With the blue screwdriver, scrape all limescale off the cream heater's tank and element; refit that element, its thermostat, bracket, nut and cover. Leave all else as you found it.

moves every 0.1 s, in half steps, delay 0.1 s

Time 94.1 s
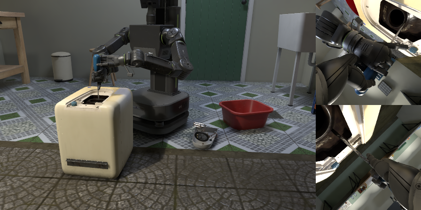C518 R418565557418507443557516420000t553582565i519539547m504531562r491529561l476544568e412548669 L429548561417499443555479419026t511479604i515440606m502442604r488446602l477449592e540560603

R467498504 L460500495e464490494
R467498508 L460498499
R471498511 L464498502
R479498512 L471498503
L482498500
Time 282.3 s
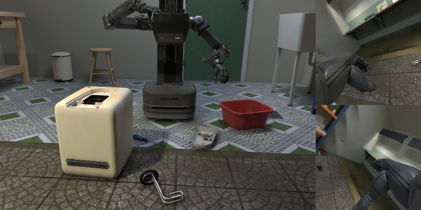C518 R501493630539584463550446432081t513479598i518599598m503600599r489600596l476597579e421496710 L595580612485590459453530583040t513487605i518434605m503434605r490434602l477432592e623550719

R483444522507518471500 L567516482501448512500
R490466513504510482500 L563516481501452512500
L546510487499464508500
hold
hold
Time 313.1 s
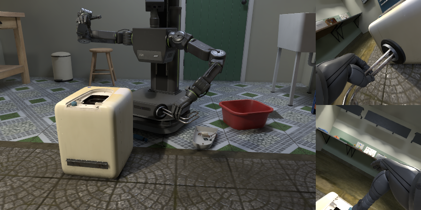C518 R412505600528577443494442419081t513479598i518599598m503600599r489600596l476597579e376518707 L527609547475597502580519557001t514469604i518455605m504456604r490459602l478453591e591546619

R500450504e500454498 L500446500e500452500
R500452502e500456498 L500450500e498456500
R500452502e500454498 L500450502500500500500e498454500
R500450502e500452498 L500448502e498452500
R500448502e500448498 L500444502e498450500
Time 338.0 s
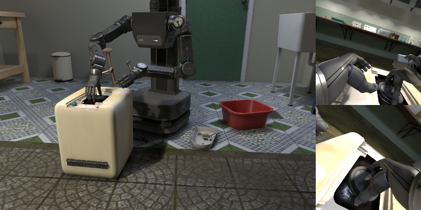C518 R423593575506600501477502403076t513492604i517581605m503581605r490578602l477576591e408527668 L450575584419544461470525592045t513489605i518432606m503432605r490431602l477430591e550569642

R502504498503500510500
R502508500
hold
hold
Rt498537501m501488499
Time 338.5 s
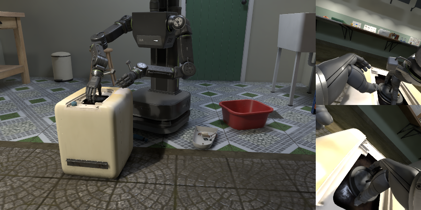C518 R422595575499600504477503403076t513492604i517581605m503581605r490578602l477576591e411527666 L450575584419544461470525592045t513489605i518432606m503432605r490431602l477430591e550569642

hold
hold
R500498502t499519503i499488501m501494500r500498500
Rt501500500i499500500m499500500r500499500
Rt501499500i500501500m500501500r500501500l500501500
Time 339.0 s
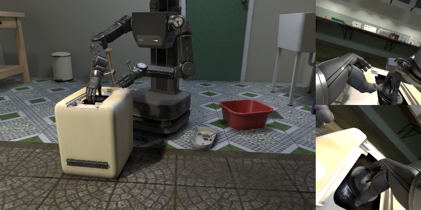C518 R422595575499600504477503403077t512492604i517581605m504582605r490579602l477576591e411527666 L450575584419544461470525592045t513489605i518432606m503432605r490431602l477430591e550569642

Rt501499500i500502500m500502500r500502500l500502499
Rt500499500i500502500m500502500r500503500l500503499
Rt500498499i500502500m500503500r500503500l500503499
Rt500495497i500508498m500508499r500508500l500509496
Rt500496498r500509499l500511495
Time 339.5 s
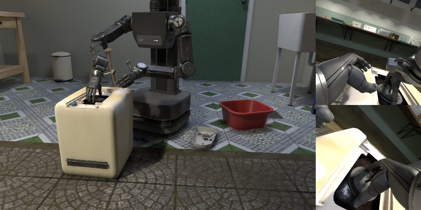C518 R422595575499600504477503403081t513490603i517585605m503585605r490582602l477578591e411527666 L450575584419544461470525592045t513489605i518432606m503432605r490431602l477430591e550569642

Rt500499499r500509499l500507496
Ri500501500l500504498
R500494500500498500500t500501501l499504498
R500486502500496500500
R500474502496492498500
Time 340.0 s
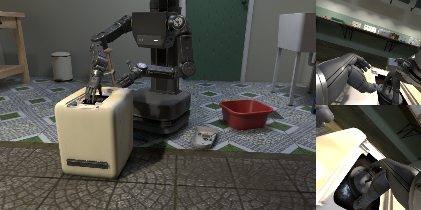C518 R422595575499600504477503403081t513487602i517592603m503592604r489592601l477587586e411527666 L450575584419544461470525592045t513489605i518432606m503432605r490431602l477430591e550569642

R500462504494486497500
R499460506492486497500
R500470504
hold
hold
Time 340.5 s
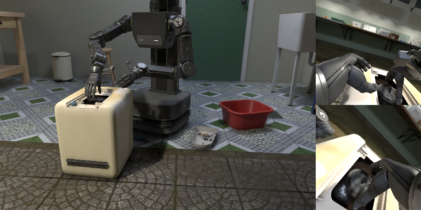C518 R422589575500600500484500401081t513487602i517591603m503592604r489592601l476589585e406525668 L450575584419544461470525592045t513489605i518432606m503432605r490431602l477430591e550569642

R500496502500498500500
hold
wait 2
Rt500506502i500493502m500494501r500494501l500495503
Rt500512502i500488502m500489501r500488501l501491505
Rt500512502i500488502m500488501l501491505
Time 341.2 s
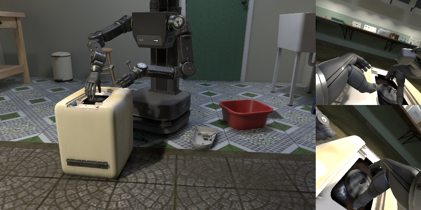C518 R422589575500600500485500401081t513488603i517590604m503591604r490591601l476589585e406525669 L450575584419544461470525592045t513489605i518432606m503432605r490431602l477430591e550569642

Ri500491500m500488500r500489500l501490504
Rt500507500i500490500m500488500r500488500l500490503
Rt500510500m500494500r500494500l500495502
Rt500512500i500496500m500498500r500496500l500498501
Rt500499500m500498500r500498500l500498500
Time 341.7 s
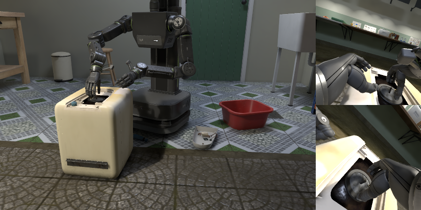C518 R422589575500600500485500401056t513504605i517572606m503573605r490573602l477574592e406525669 L450575584419544461470525592045t513489605i518432606m503432605r490431602l477430591e550569642

Rt500501500i500499500m500497500r500497500
Rt500511499i500493500m500496500
Rt502531494i500484498m500492499
Rt500500499i501500500m500499500
Ri500505500m500501500
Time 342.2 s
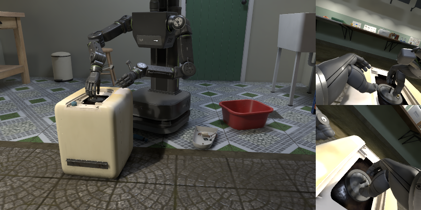C518 R422589575500600500485500401035t513519604i517564605m504568605r490570602l477572592e406525669 L450575584419544461470525592045t513489605i518432606m503432605r490431602l477430591e550569642

Rt499483502
hold
hold
hold
R500514500
R500526500
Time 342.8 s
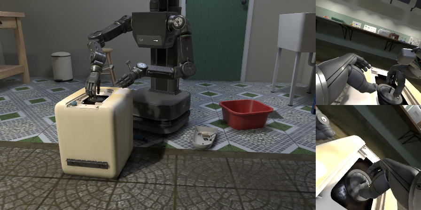C518 R422589575500600500485500401047t513510605i517569605m503569605r490570602l477572592e406525669 L450575584419544461470525592045t513489605i518432606m503432605r490431602l477430591e550569642

R502532502
R502526502
R502520502
R500518502
R500522502
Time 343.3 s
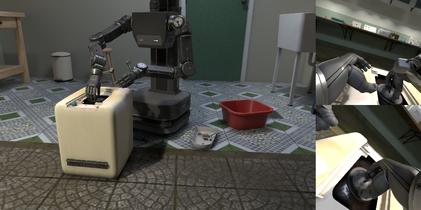C518 R422593575500600500485500401047t513509605i517569605m503569605r490570602l477572592e408527668 L450575584419544461470525592045t513489605i518432606m503432605r490431602l477430591e550569642

R500526502m500501500
Ri501502500
Rm500502501
hold
Rm500503501
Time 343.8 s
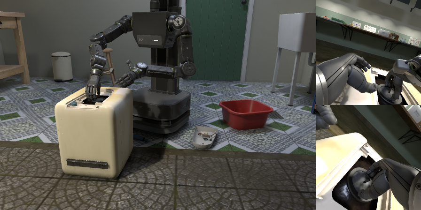C518 R422593575500600500485500401047t513508604i517568605m504568605r490570602l477572592e409528668 L450575584419544461470525592045t513489605i518432606m503432605r490431602l477430591e550569642

R502524504i501503500
hold
Ri501504500m500504501
Ri501504501
hold
Rt500502501
Ri501505501m500504502
R502528504
R502530504m499504501
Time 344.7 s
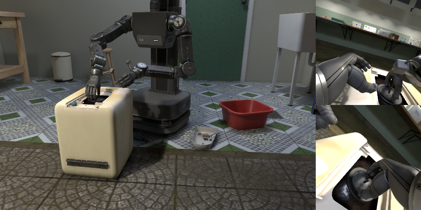C518 R422593575500600499485499401047t512509605i517568606m503569605r490570602l477572592e409528668 L450575584419544461470525592045t513489605i518432606m503432605r490431602l477430591e550569642

Ri502506500
Rm499505501
Rt501502500
Rm500505501
hold
R500530504
hold
Rt502502500
Rm500506501
Ri500504500
R500524504t502503500
R500492504e490484501
R500454504
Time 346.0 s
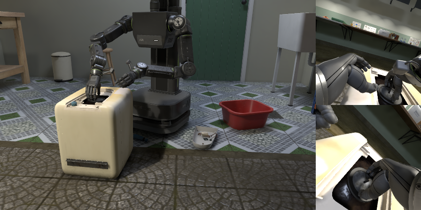C518 R422593575500600499485499401049t512509604i518570605m503569605r490570602l477572592e409528668 L450575584419544461470525592045t513489605i518432606m503432605r490431602l477430591e550569642

R500416502t502502501
R502388502t500499500i500499500m500500501
R502408504t499498500i499497500m500496499
Ri499496500
Rm500497499
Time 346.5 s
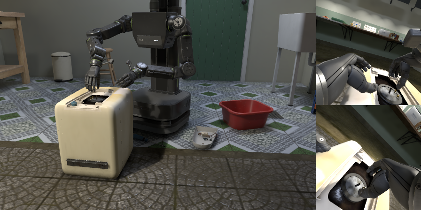C518 R422579575500600500485500401050t513510604i518572605m503572606r490570602l477572592e403521669 L450575584419544461470525592045t513489605i518432606m503432605r490431602l477430591e550569642

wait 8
R500500500
hold
hold
hold
hold
Ri500501500m500499500
Rt499496501i499505501m500490497r500496499l500499500
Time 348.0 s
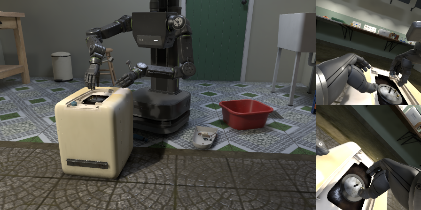C518 R422578575500600500485500401048t513509604i517570605m503570605r490570602l477572592e403520669 L450575584419544461470525592045t513489605i518432606m503432605r490431602l477430591e550569642

Rt500489501i498512501m501475485r500481492l502487500
Rt500484500i496516499m502469469r501465473l504468489
Rt500485498i496513497m502478465r502468461l505462469
Rt500490498m501490475r502483463l504475460
Rr500496478l501493471
